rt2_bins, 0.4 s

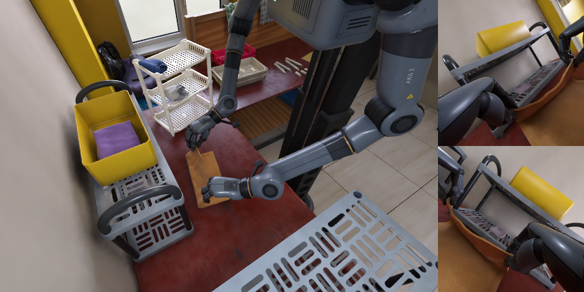R 429 -50 85, 48 17 -86, 83 21 51, 0, tips 17 38 124, 24 52 125, 6 50 125, -13 47 121. L 432 173 89, 44 -28 -85, -82 26 -51, 0, tips 15 -40 124, 24 -52 125, 6 -47 124, -13 -47 121. Base. Camera 500 534 743, -19 -63 -75, -94 33 -3

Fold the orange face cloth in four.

0 115 127 118 130 118 128 255 128 128 128 128 128 128 128 128 128 128 128 128 115 130 117 126 119 125 255 128 128 128 128 128 128 128 128 128 128 128 128 128 128 128
